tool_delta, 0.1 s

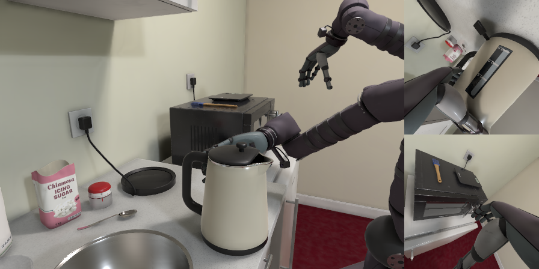R 403 82 934, 0 100 0, -33 0 95, 114, tips 15 -24 137, 21 109 141, 4 109 141, -13 110 136, -28 111 118. L 84 233 531, -23 0 -97, 93 -31 -22, 114, tips 11 18 139, 22 -131 131, 1 -122 136, -14 -122 130, -32 -135 99. Camera 391, 0 27 96, 100 1 0

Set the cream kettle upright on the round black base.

R500500500 L500499500500500500498t497466505i501516505m500509504r500513502l500498498
